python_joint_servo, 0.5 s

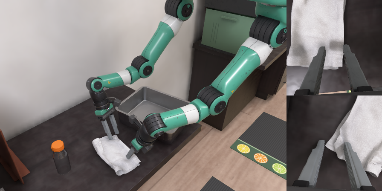R joints 10 32 62 -158 99 -116, 410 -185 756, -4 38 -92, 95 30 8, 37. L joints -15 37 57 -154 86 -73, 436 -23 783, 2 -45 -89, -100 -4 0, 33. Torso joints 242. Base. Camera 871 499 1524, -57 -60 -56, -73 68 0
right.servo_j([0.182, 0.562, 1.074, -2.761, 1.735, -2.026])
right.gripper.move(0.037)
left.servo_j([-0.254, 0.647, 0.993, -2.692, 1.503, -1.281])
left.gripper.move(0.033)
torso.move(0.242)
base.move(0.000, 0.000, 0.000)

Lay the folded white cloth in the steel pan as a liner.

right.servo_j([0.171, 0.604, 0.993, -2.763, 1.694, -2.029])
right.gripper.move(0.032)
left.servo_j([-0.252, 0.648, 0.994, -2.692, 1.504, -1.282])
